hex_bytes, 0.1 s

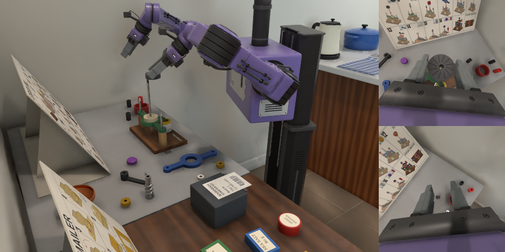R -278 317 1379, -60 79 14, 23 0 97, 37. L -142 334 1139, -76 64 -2, -3 0 100, 55. Base. Camera 613, -1 44 90, 100 2 0

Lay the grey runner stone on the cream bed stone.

8008008008008008009BE81D7FC83C7FE80A7F7845800800800
